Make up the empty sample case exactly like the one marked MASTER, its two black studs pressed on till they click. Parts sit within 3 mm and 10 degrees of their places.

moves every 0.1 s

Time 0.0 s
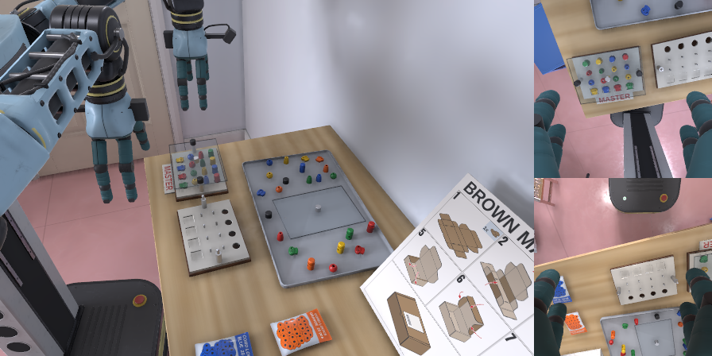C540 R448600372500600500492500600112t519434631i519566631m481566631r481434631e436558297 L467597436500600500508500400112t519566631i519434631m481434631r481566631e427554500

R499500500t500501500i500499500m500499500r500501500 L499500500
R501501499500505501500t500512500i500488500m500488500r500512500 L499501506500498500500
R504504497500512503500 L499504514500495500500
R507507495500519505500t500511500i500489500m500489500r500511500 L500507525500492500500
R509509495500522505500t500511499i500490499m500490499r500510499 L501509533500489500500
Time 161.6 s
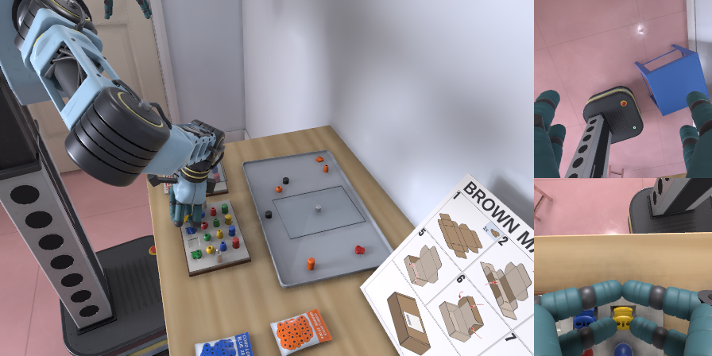C540 R456661399467594490470500595000t519493608i519506607m481513610r481487610e461566343 L389604582500600500600500507112t519566631i519434631m481434631r481566631e321565553

Rr500510493
Rt500502498i500497497m500491494r500509494
Rt500497500i500502500m500496496r500504496
Rt500492502i500509502m500501499r500499499
Rt500491502i500511502m500503499r500497499
Ri500508502r500497500
hold
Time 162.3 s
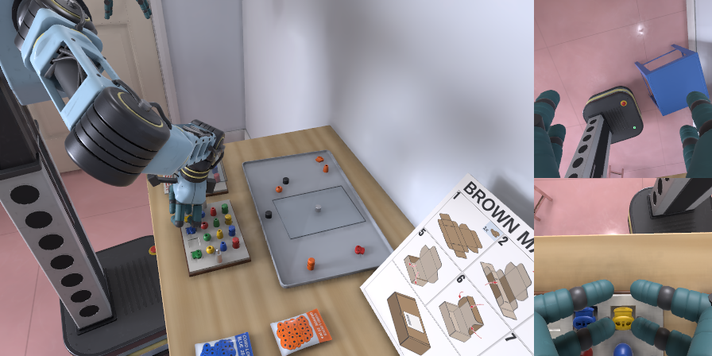C540 R456661399467594490470500595014t519485609i519514609m481515609r481485609e461566343 L389604582500600500600500507112t519566631i519434631m481434631r481566631e321565553

hold
Ri500501500
R500496499
R500490499
R500482500501504500500
R499477501500510500500
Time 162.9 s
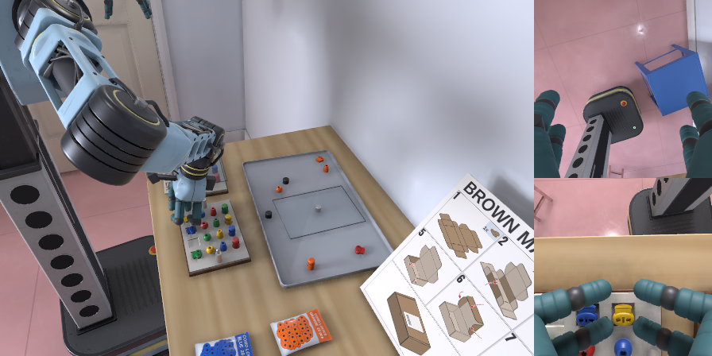C540 R456659399467594490470500596016t519484609i519516609m481516609r481484609e459564342 L389604582500600500600500507112t519566631i519434631m481434631r481566631e321565553

R501474501500516500500
R504475500500521500500
R508477499500523501500
R513480499500524501500
R517484499500524500500
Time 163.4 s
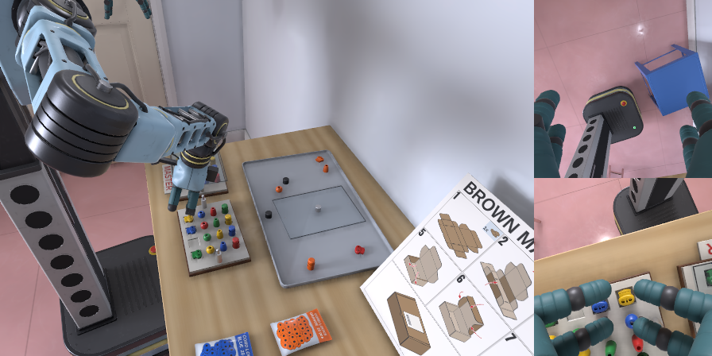C540 R459648399466594500499500600016t519484609i519516609m481516609r481484609e453558338 L389604582500600500600500507112t519566631i519434631m481434631r481566631e321565553

R520488498500524500500
R522491497500524500500
R524492497501524500500
R525494497501524500500
R525496497500524500500
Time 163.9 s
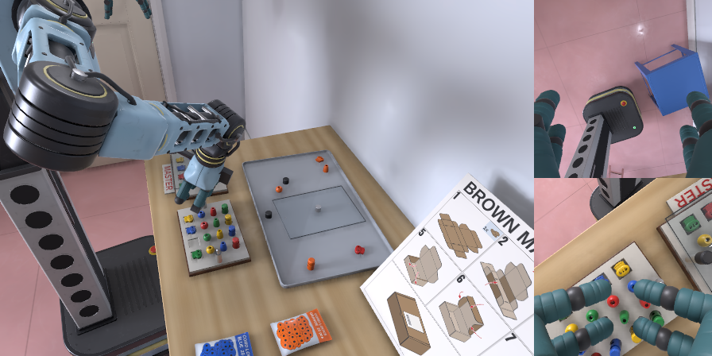C540 R468644399468594512534500594016t519484609i519516609m481516609r481484609e450555337 L389604582500600500600500507112t519566631i519434631m481434631r481566631e321565553

R525497496500524500500
R525498497500524500500
R526499497500524499500
R526499496500524499500
R526500496500524499500
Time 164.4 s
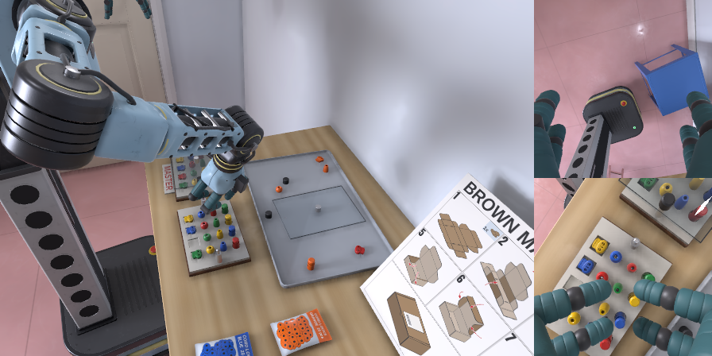C540 R479644398473594522564500577016t519484609i519516609m481516609r481484609e449554337 L389604582500600500600500507112t519566631i519434631m481434631r481566631e321565553

R526500496500524500500e498503499 Le501500500
R526500496500524500500
R526499496500524500500
R526500496500524499500
R527500495500524499500
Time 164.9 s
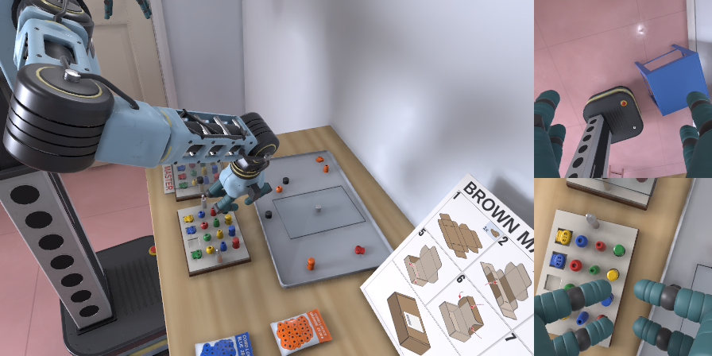C540 R491644396482594530587501550016t519484609i519516609m481516609r481484609e450555337 L389604582500600500600500507112t519566631i519434631m481434631r481566631e321565553

R527499495500524499500
R527499495500524499500
R527499495500524499500
R526500495500524499500
R526500495500524500500
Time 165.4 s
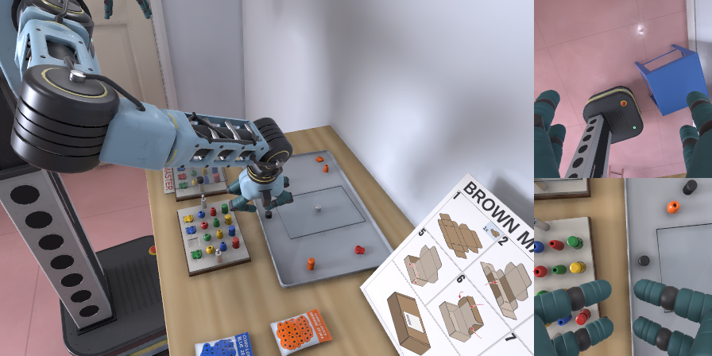C540 R503643395494594534599500517016t519484609i519516609m481516609r481484609e451556337 L389604582500600500600500507112t519566631i519434631m481434631r481566631e321565553

R526500495500524500500
R527499495500524499500
R527499494500524499500
R527499493500524499500
R526500494500524499500
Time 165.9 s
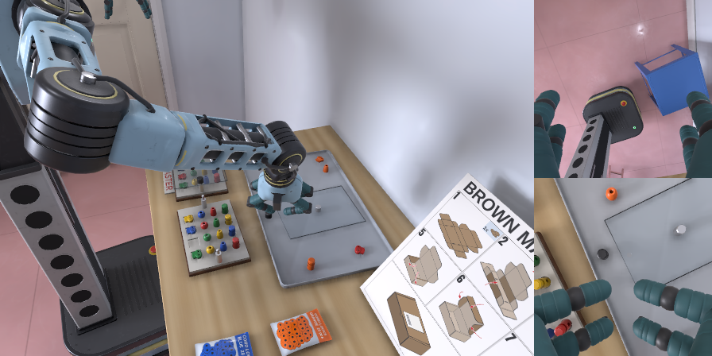C540 R514643392506594534598500482016t519484609i519516609m481516609r481484609e453557338 L389604582500600500600500507112t519566631i519434631m481434631r481566631e321565553

R526500494500524499500
R526500494500524499500
R526499493500524500500
R527499493500524500500
R527499493500524499500
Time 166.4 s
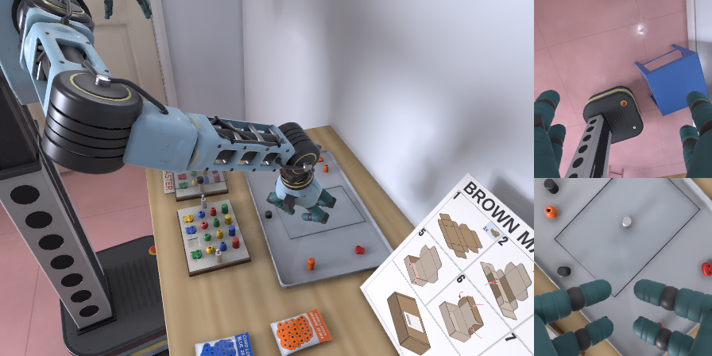C540 R526644390517594530586501450016t519484609i519516609m481516609r481484609e457558340 L389604582500600500600500507112t519566631i519434631m481434631r481566631e321565553

R526499493500524499500
R526499493500524499500
R526499493500524499500
R526499492499524499500
R525500492499524499500
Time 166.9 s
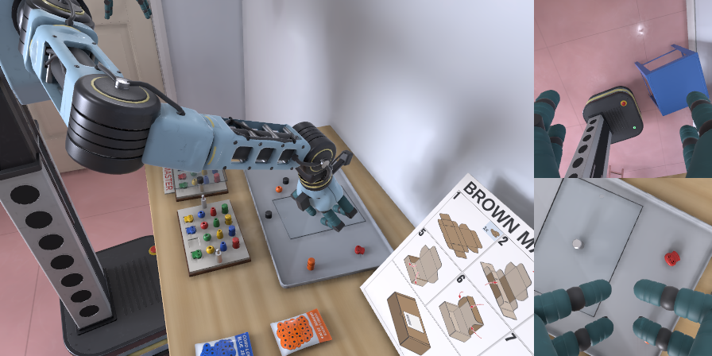C540 R538644387526594522564500423016t519484609i519516609m481516609r481484609e461561343 L389604582500600500600500507112t519566631i519434631m481434631r481566631e321565553

R525500492499525500500
R525500492500524499500
R525501492500524499500
R524502492500524499500
R524504492500524500500e516505515
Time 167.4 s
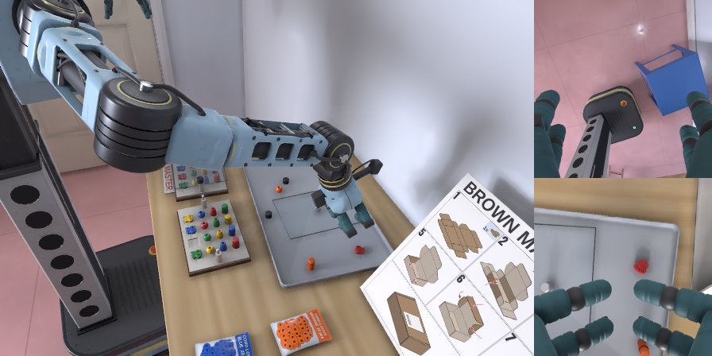C540 R549644383532594512533500406016t519484609i519516609m481516609r481484609e466564347 L389604582500600500600500507112t519566631i519434631m481434631r481566631e321565553

R524505493499524500500
R524506493499524499500
R522509493499524499500
R519512493500524499500
R515516493499524499500
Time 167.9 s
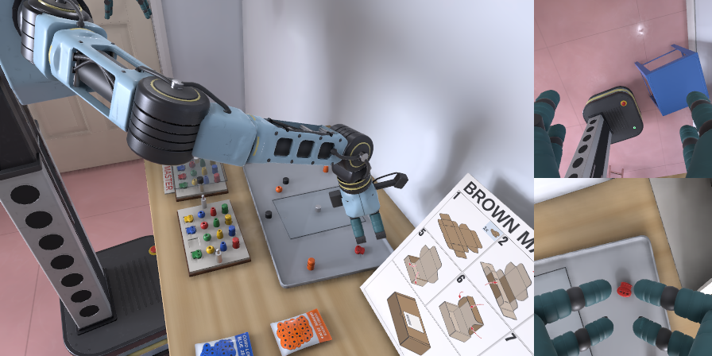C540 R559648380534594500499500400016t519484609i519516609m481516609r481484609e473567355 L389604582500600500600500507112t519566631i519434631m481434631r481566631e321565553

R510520495499523499500
R505523496499522499500
R501520498500517500500
R499512499500510500500
hold
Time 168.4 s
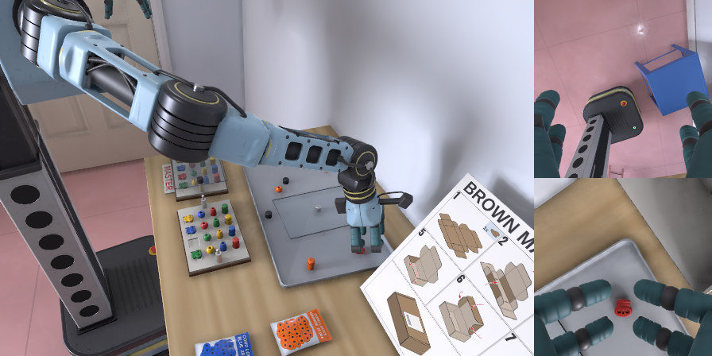C540 R562656378532594490471500404016t519484609i519516609m481516609r481484609e477571362 L389604582500600500600500507112t519566631i519434631m481434631r481566631e321565553

hold
hold
hold
R499509500
R498518500500499500500
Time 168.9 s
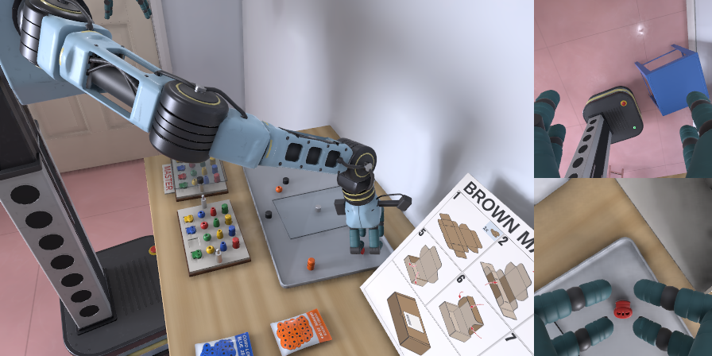C540 R561657378532594490470500405016t519484609i519516609m481516609r481484609e478572362 L389604582500600500600500507112t519566631i519434631m481434631r481566631e321565553

R498522500
R498519500
R499512499
hold
hold
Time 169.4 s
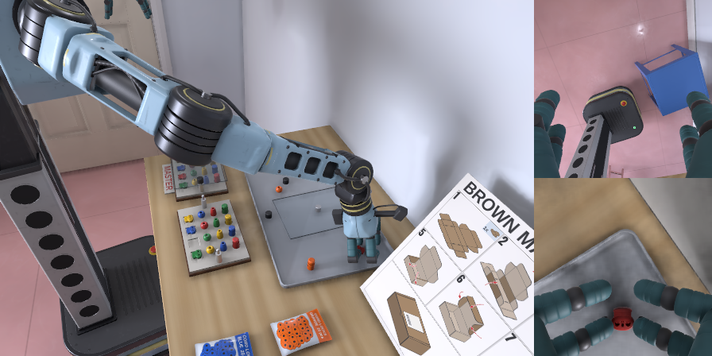C540 R561664378532594490471500404016t519484609i519516609m481516609r481484609e478575365 L389604582500600500600500507112t519566631i519434631m481434631r481566631e321565553

hold
Rt500505500i500495500m500495500r500505500
hold
Rt500505500i500495500m500495500r500505500
Rt500505500i500495500m500500501r500501500
Rt500505500i500495500m500500499r500500499
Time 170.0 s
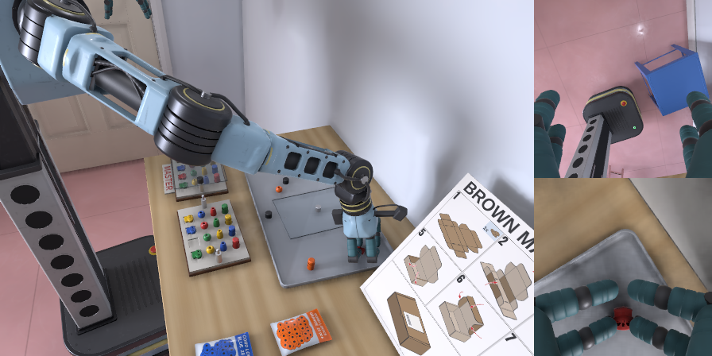C540 R561663378532594490471500404005t519490609i519511609m481513610r481487610e478575365 L389604582500600500600500507112t519566631i519434631m481434631r481566631e321565553

Rt500505500i500495500m500500499r500500499
Rt500504500i500495500
Rt500500499i500499499m500497499r500503499
Rt500500498i500499498m500497498r500504498
R499499500
R499498500
R499497500
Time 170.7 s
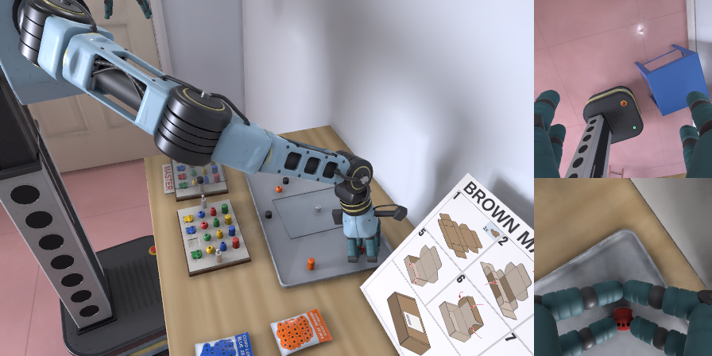C540 R561663378532594490471500404000t519493608i519507608m481514609r481487609e478575365 L389604582500600500600500507112t519566631i519434631m481434631r481566631e321565553

R499496499r500503498
R499495499
R499492500
R499485500500497499500
R499478501500494499500
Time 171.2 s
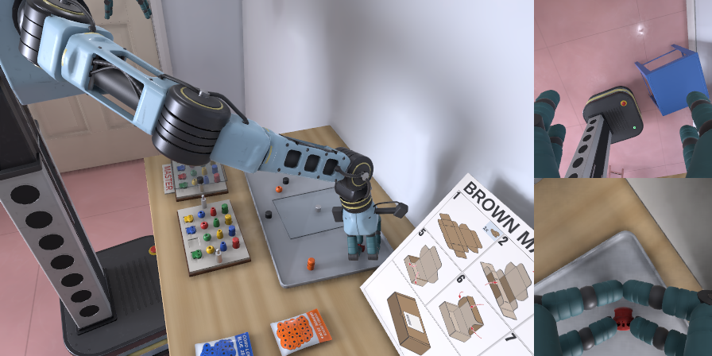C540 R561662378533594490471500404000t519493608i519507608m481514609r481487609e478574363 L389604582500600500600500507112t519566631i519434631m481434631r481566631e321565553

R496475501500487500500
R492477502500481500500
R488481502500477500500
R484485503500476500500
R481489503500476500500
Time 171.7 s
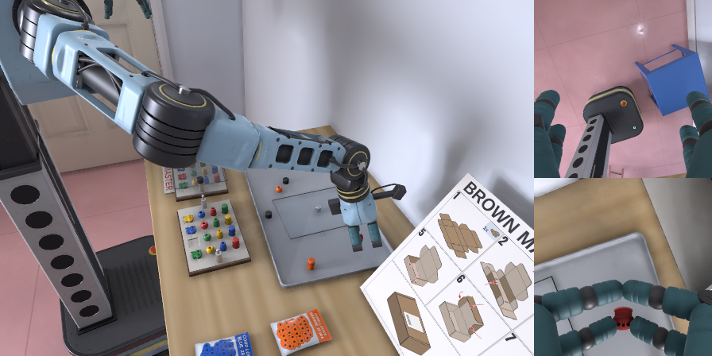C540 R559653379535594497493499400000t519493608i519507608m481513609r481487609e473569356 L389604582500600500600500507112t519566631i519434631m481434631r481566631e321565553

R478492504501475501500
R477495503501475501500
R476498503501475501500
R475499503500475500500
R475500503500475500500
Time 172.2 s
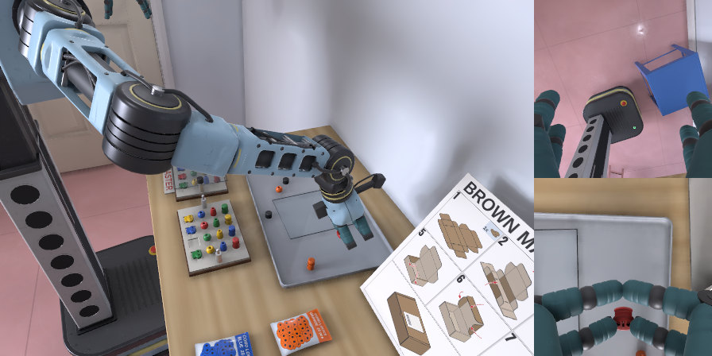C540 R549650381533594511532499405000t519493608i519507608m481513609r481487609e467565348 L389604582500600500600500507112t519566631i519434631m481434631r481566631e321565553

R475500503500475500500
R475500503501475501500
R475500503501475501500
R474500503500475501500
R475499502500475500500
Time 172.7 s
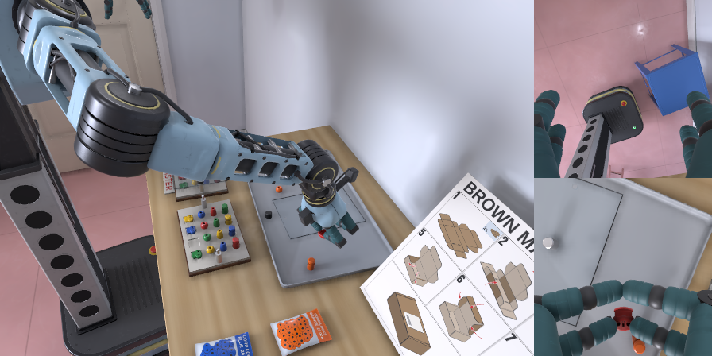C540 R538650383527594522564499423000t519493608i519507608m481513609r481487609e462562344 L389604582500600500600500507112t519566631i519434631m481434631r481566631e321565553

R474499502500475500500
R474500502501475501500
R475500502500475501500
R475500502500475501500
R474500502500475500500
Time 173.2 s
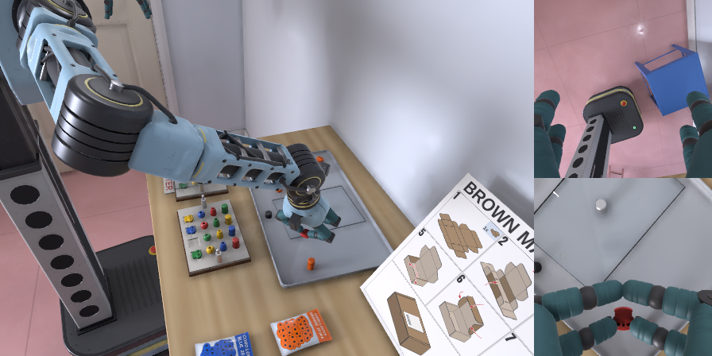C540 R529650384519594529585499448000t519493608i519507608m481513609r481487609e458560341 L389604582500600500600500507112t519566631i519434631m481434631r481566631e321565553

R474500502501475500500
R474499501501475500500
R474499501500475501500
R473499501500475501500
R474500501500475501500
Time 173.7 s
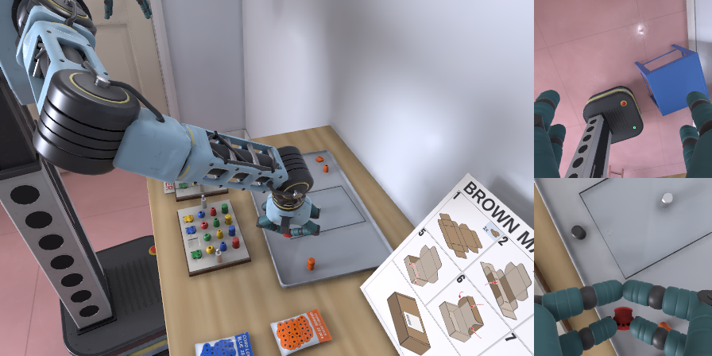C540 R517650385506594534599499485000t519493608i519507608m481513609r481487609e455558339 L389604582500600500600500507112t519566631i519434631m481434631r481566631e321565553

R474500501500475500500
R474500500500475500500
R474499500500475500500
R474499500500475501500
R474500500500475501500
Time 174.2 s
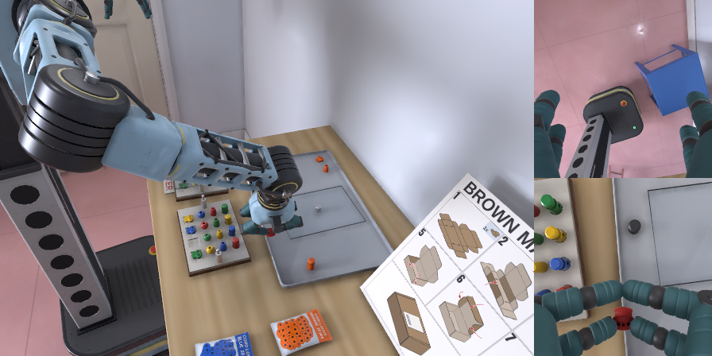C540 R506650385493594533598499521000t519493608i519507608m481513609r481487609e453556338 L389604582500600500600500507112t519566631i519434631m481434631r481566631e321565553

R474500500500476501500e495501497 Le501500500
R474500500500476500500
R474499500500475500500
R474500499500475501500
R475500499500475501500
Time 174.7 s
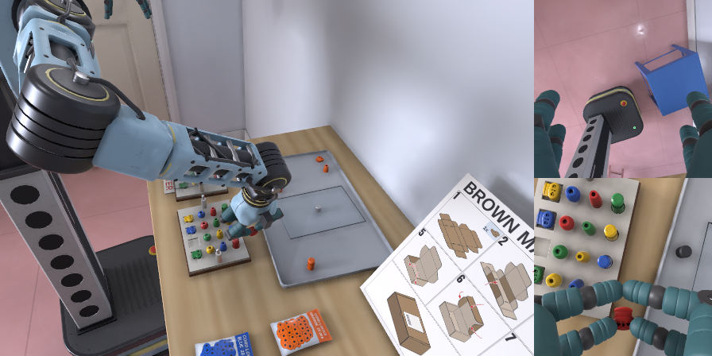C540 R495650385482594529584499554000t519493608i519507608m481513609r481487609e450555337 L389604582500600500600500507112t519566631i519434631m481434631r481566631e321565553

R475500499500475501500
R475499499500475500500
R475499498500475500500
R475499498500475500500
R475500498500475501500
